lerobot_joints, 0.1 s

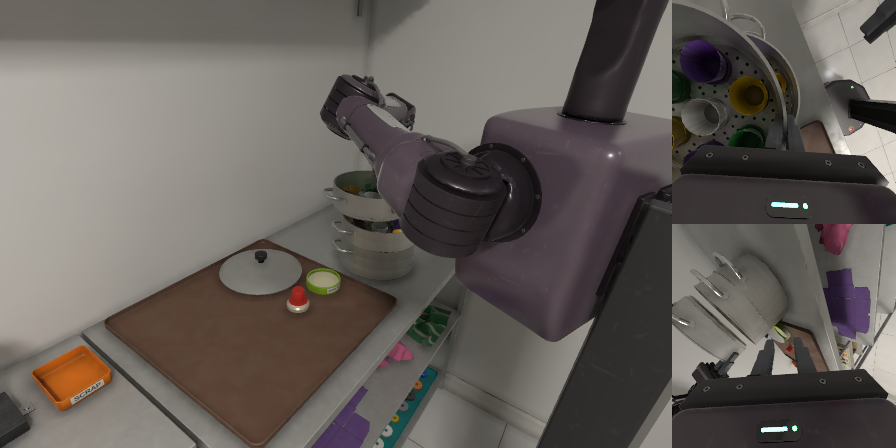R joints -49 33 36 125 -55 6 154, 359 -281 151, 62 58 -53, -71 12 -70, 28. L joints 102 -8 -110 58 -64 29 -117, 536 -136 231, -4 -25 -97, -99 16 0, 5. Torso joints 847. Base. Camera -195 572 676, 73 -51 -45, -55 -83 6
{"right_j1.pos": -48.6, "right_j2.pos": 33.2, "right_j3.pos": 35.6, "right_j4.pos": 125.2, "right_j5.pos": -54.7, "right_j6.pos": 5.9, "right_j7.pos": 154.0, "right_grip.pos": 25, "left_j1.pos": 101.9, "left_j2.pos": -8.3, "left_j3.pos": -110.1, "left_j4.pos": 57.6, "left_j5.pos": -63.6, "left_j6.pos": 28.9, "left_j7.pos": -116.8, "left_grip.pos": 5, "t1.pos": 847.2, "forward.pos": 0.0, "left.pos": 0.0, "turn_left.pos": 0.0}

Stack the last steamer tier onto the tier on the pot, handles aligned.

{"right_j1.pos": -48.7, "right_j2.pos": 33.1, "right_j3.pos": 35.7, "right_j4.pos": 125.2, "right_j5.pos": -54.7, "right_j6.pos": 6.0, "right_j7.pos": 154.0, "right_grip.pos": 25, "left_j1.pos": 101.3, "left_j2.pos": -8.0, "left_j3.pos": -110.2, "left_j4.pos": 58.5, "left_j5.pos": -62.6, "left_j6.pos": 27.2, "left_j7.pos": -116.5, "left_grip.pos": 0, "t1.pos": 847.4, "forward.pos": 0.0, "left.pos": 0.0, "turn_left.pos": 0.0}
